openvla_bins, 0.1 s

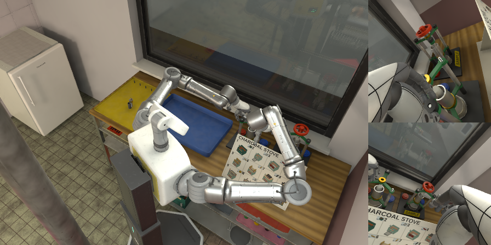R 391 69 1493, 1 68 74, 81 -43 39, 104, tips 9 -10 133, 25 112 135, 6 113 135, -11 113 131. L 359 -20 1871, 0 67 74, -100 -1 1, 25, tips 16 -32 133, 25 -72 135, 6 -73 135, -11 -46 60. Base. Camera 2407, -1 -67 -74

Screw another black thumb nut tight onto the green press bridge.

128 128 128 128 128 128 255 128 128 128 128 128 128 128 128 128 128 128 128 128 128 128 127 102 99 65 128 129 128 128 128 128 128 128 128 128 128 128 128 128 128
